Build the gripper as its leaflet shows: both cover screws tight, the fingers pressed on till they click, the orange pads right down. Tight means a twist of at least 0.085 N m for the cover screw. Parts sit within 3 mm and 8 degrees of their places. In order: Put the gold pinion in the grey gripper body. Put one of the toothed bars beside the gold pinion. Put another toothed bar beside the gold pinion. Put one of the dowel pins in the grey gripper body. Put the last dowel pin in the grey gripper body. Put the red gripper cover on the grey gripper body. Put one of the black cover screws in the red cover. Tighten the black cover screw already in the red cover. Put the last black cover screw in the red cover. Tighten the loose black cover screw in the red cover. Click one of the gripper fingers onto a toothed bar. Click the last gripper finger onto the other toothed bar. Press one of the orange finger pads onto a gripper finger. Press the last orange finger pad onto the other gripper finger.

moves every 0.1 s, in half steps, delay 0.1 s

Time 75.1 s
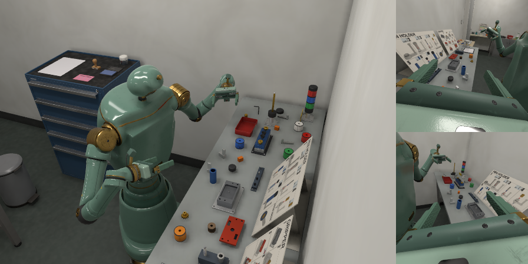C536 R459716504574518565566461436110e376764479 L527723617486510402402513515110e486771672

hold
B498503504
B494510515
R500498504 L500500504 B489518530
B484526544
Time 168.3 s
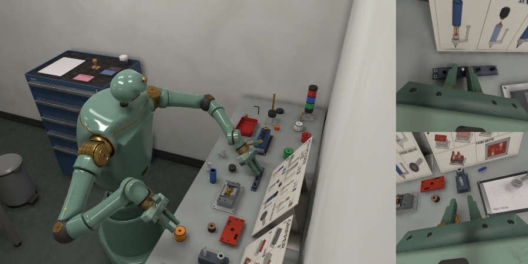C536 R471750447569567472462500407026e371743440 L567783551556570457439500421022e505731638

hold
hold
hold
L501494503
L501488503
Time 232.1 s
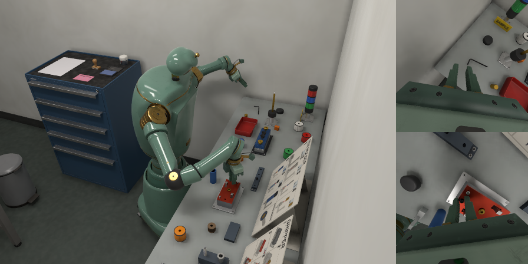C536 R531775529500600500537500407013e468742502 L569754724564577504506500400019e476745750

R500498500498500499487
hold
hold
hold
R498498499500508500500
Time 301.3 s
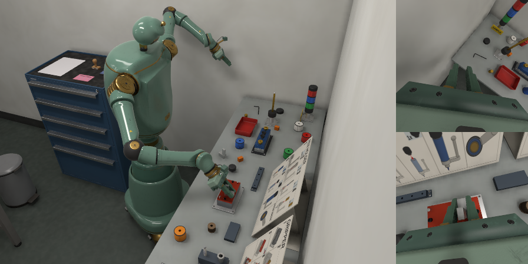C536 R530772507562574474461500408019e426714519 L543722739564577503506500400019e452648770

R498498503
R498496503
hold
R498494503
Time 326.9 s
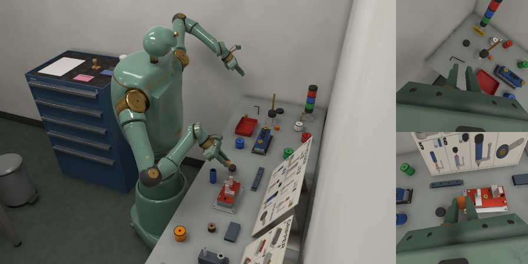C536 R525752533566573480470500405017e444725489 L560722702564577503506500400019e469648734

R486506473500512500500
R495504490
hold
hold
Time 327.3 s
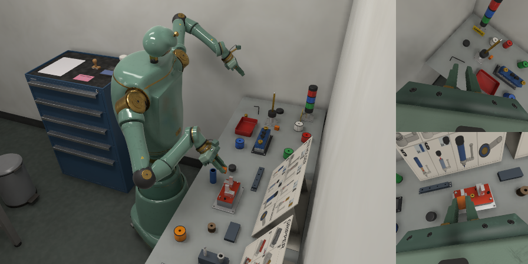C536 R521753526563573474461500408017e439723487 L560722702564577504506500400019e469648734

hold
R508502495
R518502490
R530502486500498500500
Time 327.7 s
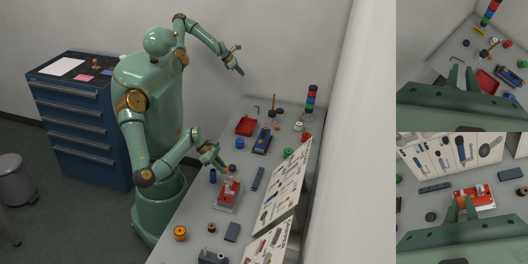C536 R523753525563573474461500408017e440723487 L560722702564577504506500400019e469648734

R537504483
R530508486
R520512491
R508512495
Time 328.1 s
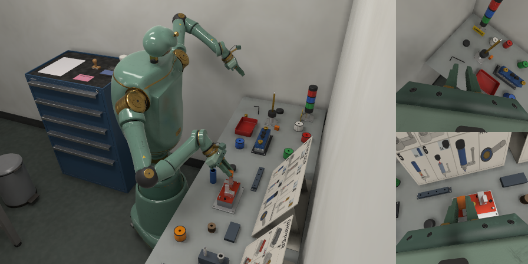C536 R529755522563573474462500408017e442722487 L560722702564577504506500400019e469648734

R501512498
R498510499
R500506500
R498506499
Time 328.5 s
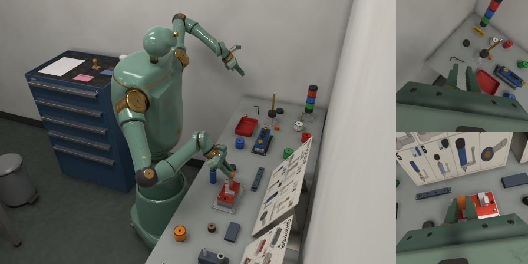C536 R530757522563573474462500407017e442723487 L560722702564577504506500400019e469648734

hold
hold
hold
R500504500
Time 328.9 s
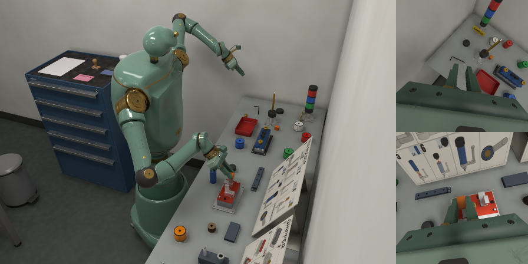C536 R530757522563573474462500407017e442723488 L560722702564577504506500400019e469648734

R500508500
R500512500
R500514500
R500514500
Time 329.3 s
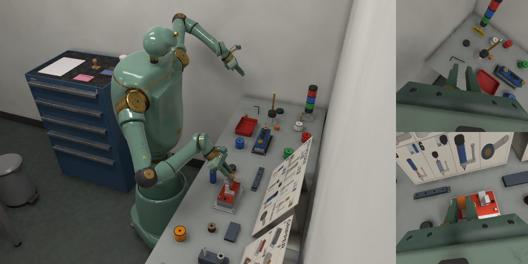C536 R530760522563573474462500407017e441724488 L560722702564577504506500400019e469648734

R500512500
R500508500
R498506499
hold
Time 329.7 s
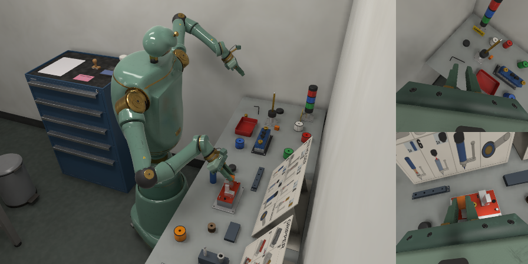C536 R530761522563573474462500408017e441724488 L560722702564577504506500400019e469648734

hold
R498504499
R498502499499500502515
R500502500499500502512
hold
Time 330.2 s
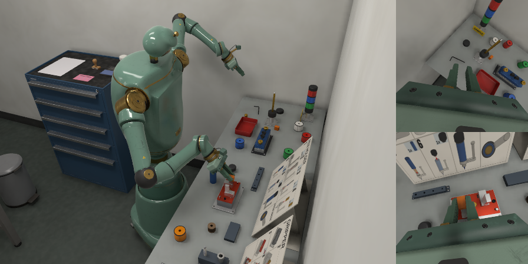C536 R530762522563573474462499407030e441724488 L560722702564577504506500400019e469648734

hold
R497496501 L499500497500498500529
R500484500 L508508484499494502500
R499470497 L518518464500486504500
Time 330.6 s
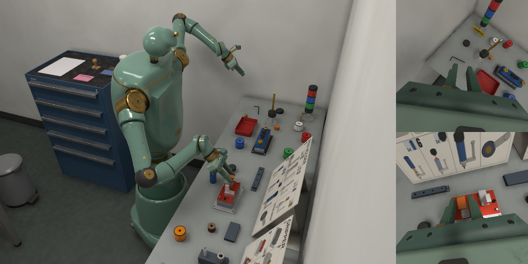C536 R530762522563573474462499407029e441724488 L560722702564577504506500400036e469649734

R497454486 L528530442499476506500
R492446471501500498500 L535540428498470508500
R483460443499498497500 L538542420498466508500
R476480417499498494500 L538542420499466509500
